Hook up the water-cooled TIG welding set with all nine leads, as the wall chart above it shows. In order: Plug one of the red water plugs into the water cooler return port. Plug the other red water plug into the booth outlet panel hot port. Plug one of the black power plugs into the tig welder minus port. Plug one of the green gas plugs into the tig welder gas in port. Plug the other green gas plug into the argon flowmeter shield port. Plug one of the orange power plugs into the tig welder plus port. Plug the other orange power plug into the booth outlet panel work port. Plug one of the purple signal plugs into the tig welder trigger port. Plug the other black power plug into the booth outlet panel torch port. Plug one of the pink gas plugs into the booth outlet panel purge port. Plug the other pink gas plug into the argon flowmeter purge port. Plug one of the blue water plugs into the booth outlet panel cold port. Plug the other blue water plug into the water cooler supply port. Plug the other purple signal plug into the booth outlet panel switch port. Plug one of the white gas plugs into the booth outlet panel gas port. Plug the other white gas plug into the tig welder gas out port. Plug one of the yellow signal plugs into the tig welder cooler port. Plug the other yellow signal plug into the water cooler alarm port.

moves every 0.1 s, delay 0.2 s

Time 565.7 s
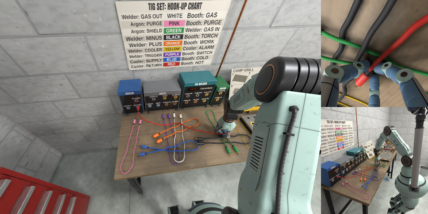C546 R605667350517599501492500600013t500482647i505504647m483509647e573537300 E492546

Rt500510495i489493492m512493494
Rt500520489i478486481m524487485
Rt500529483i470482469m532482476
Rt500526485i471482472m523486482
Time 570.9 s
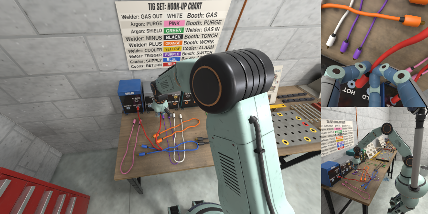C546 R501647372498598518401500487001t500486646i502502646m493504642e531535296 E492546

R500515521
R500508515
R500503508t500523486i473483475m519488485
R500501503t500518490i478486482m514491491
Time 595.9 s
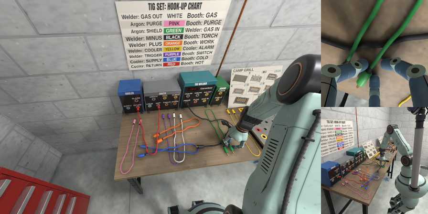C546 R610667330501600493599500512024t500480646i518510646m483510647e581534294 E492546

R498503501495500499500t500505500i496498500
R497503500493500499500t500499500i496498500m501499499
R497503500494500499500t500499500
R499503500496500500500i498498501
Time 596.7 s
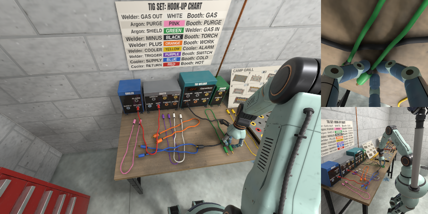C546 R609668331502598483599500513013t500483646i509506646m486509647e580537298 E492546

Ri498498501
Ri497498501
Ri497498501
Ri497498500
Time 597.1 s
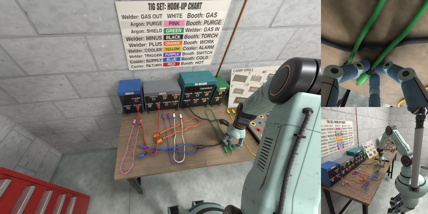C546 R609667331502598483599500513011t500483646i506504646m486508647e580537298 E492546

Ri496497500
Ri496497500
Rt500503499i497498498m503498499
Rt500514494i486491489m516491491
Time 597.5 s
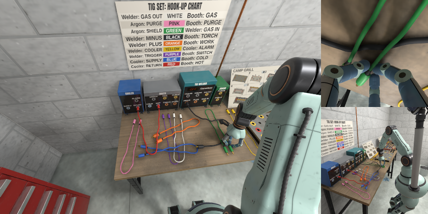C546 R609667331502598483599500513009t500482647i503502647m486508646e580537298 E492546

Rt500523487i475485477m526485481
R500502499t500526484i471482471m528484477
Ri471483472m525486480
hold
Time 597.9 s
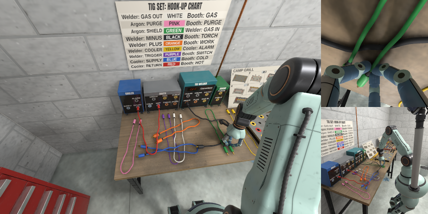C546 R609668331502598483599500513001t500485645i502501645m493504643e580537298 E492546

hold
R500492500t500524486
R500484500
R500482500t500519490i477486480m518490487
R500486500t500517491i479488483m516491489
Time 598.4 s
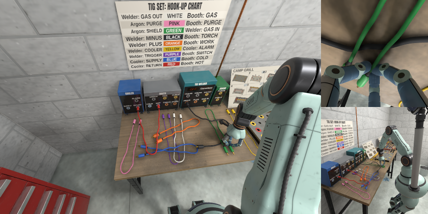C546 R609664330502598483599500512001t500486645i502501645m493504643e579535296 E492546

R500493500
R500498500
hold
hold
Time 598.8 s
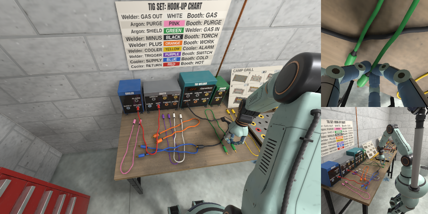C546 R609661330502598483599500512001t500485646i502501646m493504643e578533294 E492546

R502496502500492500500
R504492505500482500500
R505488508501474500500
R505485510501470500500
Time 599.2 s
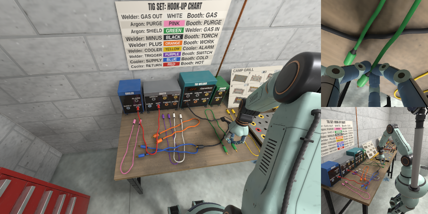C546 R610659331505598483597500525001t500485646i502502646m493504643e577532294 E492546

R506484511500467500500t500518490i477487481m518490487
R506484512500467500500t500521488i475485478m520488485
R505484513500468500500t500523486i472484474m523487482
R504484513501467500500t500524485i471483472m524486480
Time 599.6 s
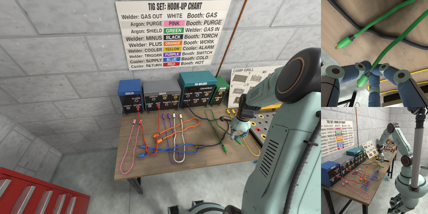C546 R612652336512599488575500567001t500485646i502501645m493504643e575529291 E492546

R504485513501467499500
R503487513501467499500
R502487513500467500500
R501488513500468500500
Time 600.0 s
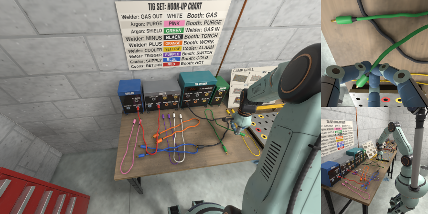C546 R614646342517599496533498594001t500486646i502501645m493504643e573527288 E492546

R501488514501467499500i472483473
R500487516501467499500t500519489i477486480m519490486
R499488517500467500500t500518490i478487481m518490487
R498490517500467500500t500517491i479487483m516491489
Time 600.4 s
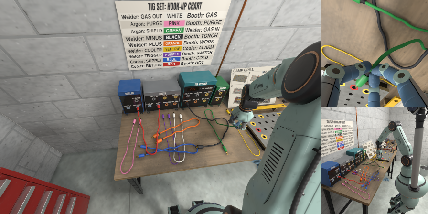C546 R615640349518598505485498599001t500486646i502501645m492504643e572525286 E492546

R497492517501467500500
R495493518501467499500
R493494521501467499500
R490497523501467500500
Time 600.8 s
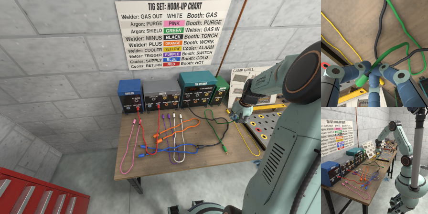C546 R613637357514598513440498580001t500485646i501501645m492504643e572525286 E492546

R487500526501467500500
R484503528501467499500
R482507527501467499500
R480509527501467499500
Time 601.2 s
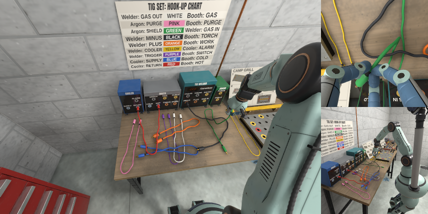C546 R607636368507598519409499541001t500485646i501501645m492504643e572528290 E492546

R481512525501467499500t500520489i477486480m520489486
R481515524501471499500t500522487i474485476m523488483
R479523524501482500500t500525485i472483473m525486480
R477531525
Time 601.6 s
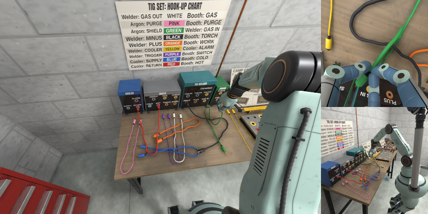C546 R598643381499598521400500492001t500485646i501501645m492504643e572535298 E492546

R481528526
R487521525500500500500
R494512519
R497506513t500522487i474484476m523488483
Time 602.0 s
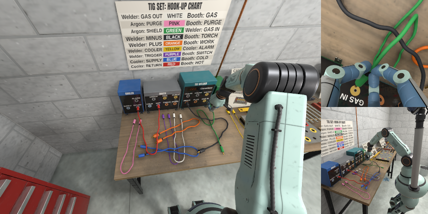C546 R591653390498598520401500489001t500486646i501501645m492504643e571545308 E492546

R499502506t500520489i477486480m520490486
Rt500517491i480488483m517491489
hold
hold
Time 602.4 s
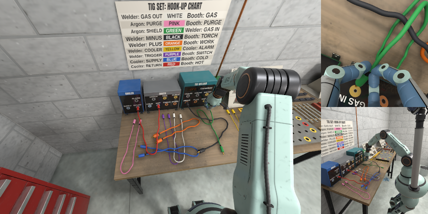C546 R590654394498598520401500489001t500485646i501501645m492504643e571548310 E492546

R500499502500496500500
R499499504499493500500
R500499504499495500500
R500500503
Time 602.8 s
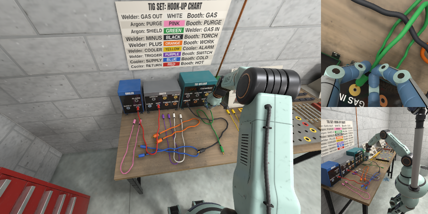C546 R590654394497598520401500484001t500485646i501501645m492504643e571549311 E492546

R499500504
R499500506
R499500507
R499501506
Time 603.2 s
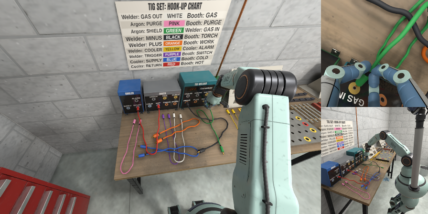C546 R590654396496598519401500483001t500485646i501501645m492504643e571550312 E492546

R499501506
R499500506
hold
Rt500519489i478487481m519490487
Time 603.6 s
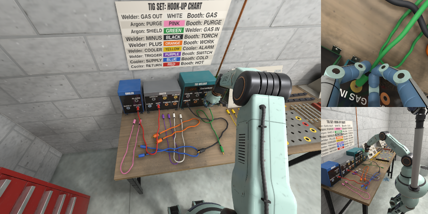C546 R590654399496598519401500483001t500485646i501502645m492504643e571552313 E492546

Rt500521488i476485478m522489484
Rt500524485i473484474m524487481
R499500502t500525485i472483473m525486480
R499500505
R499500508
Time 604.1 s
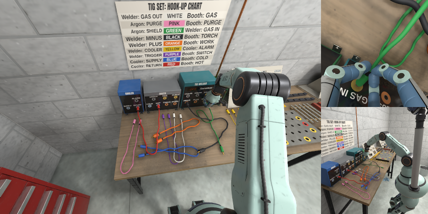C546 R589654399496598519401500483001t500486646i501501645m492504643e571553313 E492546

R499500509
R498500510
R498500512
R498500512
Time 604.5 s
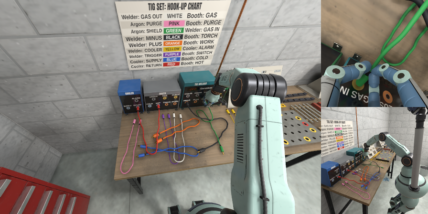C546 R589654402496598519401499483001t500486646i501502645m492504643e571555315 E492546

R499500510
R499499508
R500499505
R500499501
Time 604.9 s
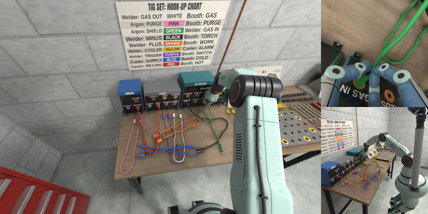C546 R589654403496598518401499483001t500486646i501502645m493504643e571556316 E492546

R500499499
R500499497
hold
hold
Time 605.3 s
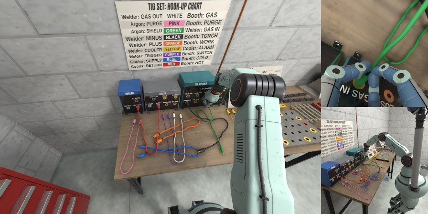C546 R589654401496598519401500483000t500486646i501501645m492503643e571554314 E492546

hold
Rt500522487i475485477m522489484
Rt500511494i490494490m511495494
Rt500499499i509505499m496504501
R501499497t500494500i517509501m491507503
R501498494t500493501i519509502m490507503
R501496492t500494501i516507502m493504502
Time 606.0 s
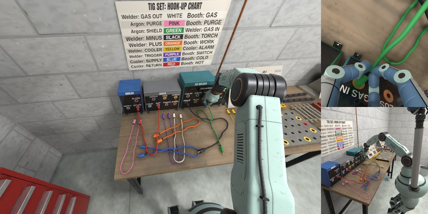C546 R589654401496598519401500483009t500483646i506505644m489506644e571554314 E492546

R501492492t500498501i506503501m497502501
R501487492i500500501
R503483484500501500500t500501500
R504482476500504499500t500501500i498499500
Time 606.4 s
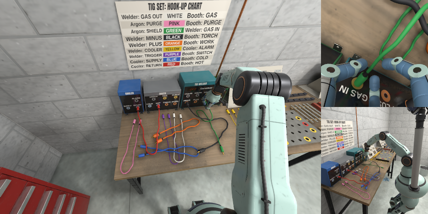C546 R590651398496598520401500483027t500478647i520511646m482510646e571550311 E492546

R503487477500518499500
R502494483500532499500
R502499486501538499500
R502500484501539499500
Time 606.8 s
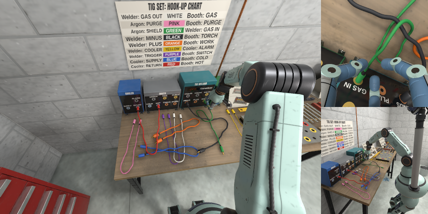C546 R591645389501598521400501502025t500479647i518510647m482511646e569540304 E492546

R502501481501540499500
R503501480501539499500
R503502480501540499500
R503502480501540499500
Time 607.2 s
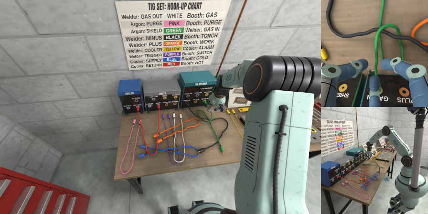C546 R592645382514597518418501557025t500479647i518510647m482511646e565536301 E492546

R503502480501539499500
R503502480502539499500
R504501479502541499500
R504501479503540500500
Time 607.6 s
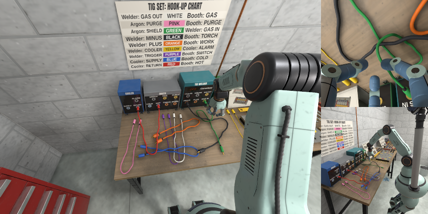C546 R594646373523597509463500593025t500479647i518510647m482511646e564534299 E492546

R504502479503540500500
R504502479503540499500
R504502480503540499500
R504502480503540500500
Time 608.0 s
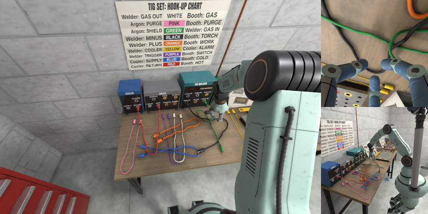C546 R596647363526597499522495598025t500479647i518510647m482511646e564533298 E492546

R504502479504540500500
R504502479504539499500
R504501479504539500500
R505501479504539500500
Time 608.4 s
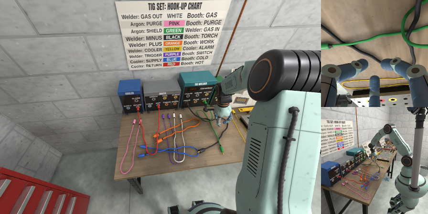C546 R597648354523597490573490568025t500479647i518510647m482511646e565532296 E492546

R505501479505540500500
R504502479505539501500
R504502479505539501500
R505502480505539500500
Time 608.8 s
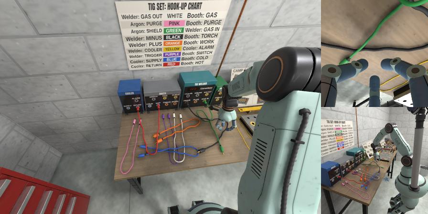C546 R599649345515598485598487515025t500479647i518510647m482511646e568529293 E492546

R505502480506539500500
R504501481506539500500
R503502483505539500500
R503504486505537500500
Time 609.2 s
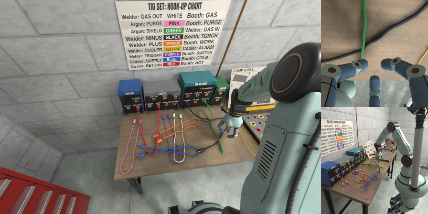C546 R601649336506599488590489457025t500479647i518510647m482511646e570526288 E492546

R503507487504526500500
R503511486502515500500
R502512490
R501511495500501500500
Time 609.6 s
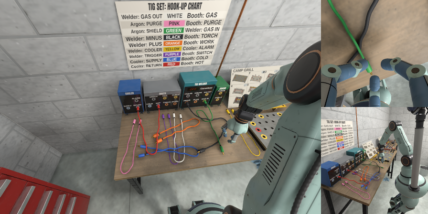C546 R602652330501600493561494421025t500479647i518510647m482511646e572525285 E492546

R500507499
hold
hold
hold
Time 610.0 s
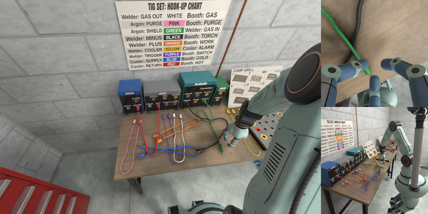C546 R602656328501600493558494419025t500479647i518510647m482511646e573526286 E492546

R498501501500491501500
R495502501500482502500
R493503501499473502500
R492503502499466502500
R491503502500463503500
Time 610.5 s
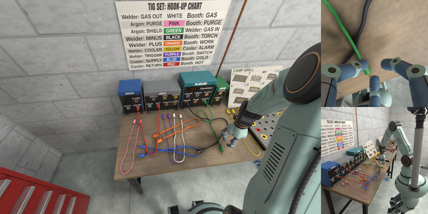C546 R601656328501600493572495431025t500479647i518510647m482511646e573526287 E492546

R491504501500463504500
R492509501500467503500
R494515502501473503500
R496520501501484502500
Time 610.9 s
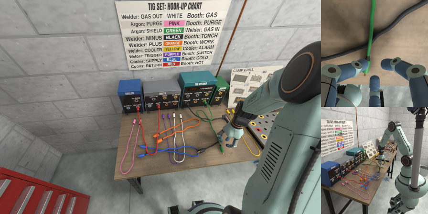C546 R597658329500600493598498478025t500479647i518510647m482511646e572527289 E492546

R499521500
R500516500
R500510500500500500500
hold
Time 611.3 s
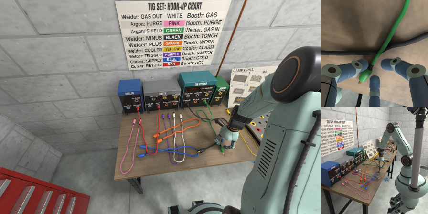C546 R596666329500600493600500498025t500479647i518510647m482511646e573531293 E492546

hold
R500502499498500500500t500505500i497498501m503498500
R499501498496500500500
R498502499495500500500t500505500m504498500
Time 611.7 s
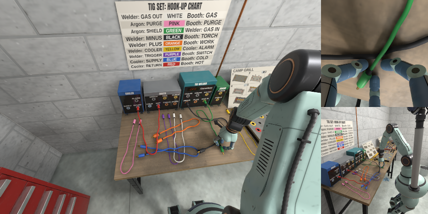C546 R596668329500600493600500498024t500480647i517510646m483510646e574532294 E492546

R498503499494501500500t500505500i496498500m504497500
R499503499494501500500t500501500m499500500
R499503499495500501500i497498501
Rt500499500i497498501
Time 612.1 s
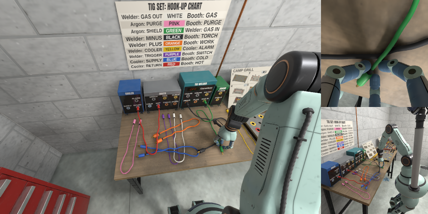C546 R595667329500599486600500498015t500485647i512507646m485509647e574533296 E492546

R500503499498500500500
Ri497498501m500499500
Ri497498501
Ri497498501
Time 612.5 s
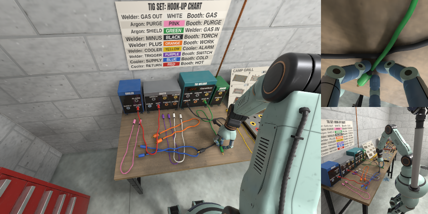C546 R595668329500599483600500498013t500485647i508505646m484510647e574534297 E492546

Ri497498501
R499503498i496497501
Ri496497500
R499503498i496497500
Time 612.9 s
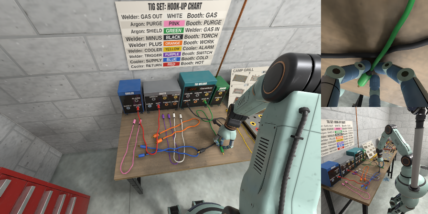C546 R595667329500599483600500498012t500484647i506504647m484510647e574534297 E492546

Rt500511495i489493492m512493494
Rt500521489i478487482m524486485
R499496498t500528483i470482471m531482476
R500486499m523486481
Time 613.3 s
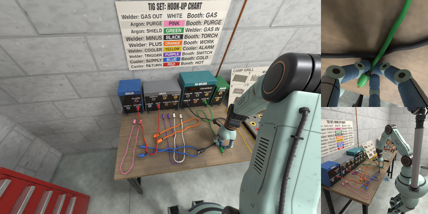C546 R595668329500599483600500498002t500486646i503503646m492505643e574534297 E492546

R500482500t500522487i475485478m515490489
R500485500t500516492i481489486m509494495
R500491500t500512494i485491490m504496498
hold
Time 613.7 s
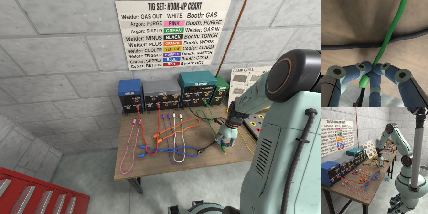C546 R595662329500599483600500498000t500486646i504503646m495504641e572531293 E492546

Rt500513494i485491489m505496497
hold
R501499500
R503490499500494500500m506495497
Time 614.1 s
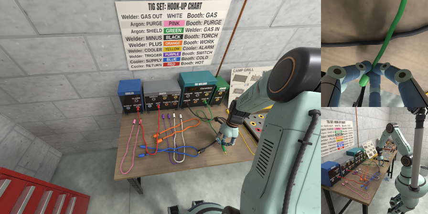C546 R595661329500598483600500498001t500486647i504503647m494505642e572530293 E492546

R507477497500487500500
R511463495501480500500
R514454494501475500500
R516449494500473500500t500514493i483490488m507494496
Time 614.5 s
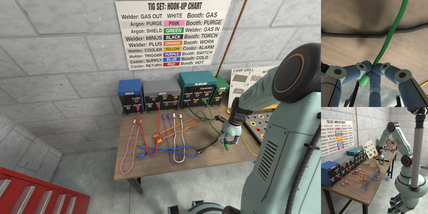C546 R599649327503599484598500521001t500486647i504503647m494505642e570525287 E492546

R516449495500473500500t500517491i480488485m511493493
R515452497500473500500t500520489i477486481m514491490
R513457498500472499500t500522487i474484478m516489488
R512462499500470499500t500524485i472483474m519488485
